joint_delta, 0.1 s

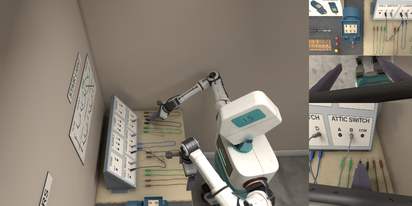R joints 99 100 -125 111 43 -36 55, 441 -555 871, 61 -20 -77, -31 -95 0, 0. L joints 139 23 -100 93 -45 98 -111, 366 74 1229, 0 0 -100, 0 -100 0, 128. Torso joints 389. Base. Camera 580 608 2427, -9 -64 -76, -99 17 -2

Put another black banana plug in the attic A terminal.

R449463517469475529548520
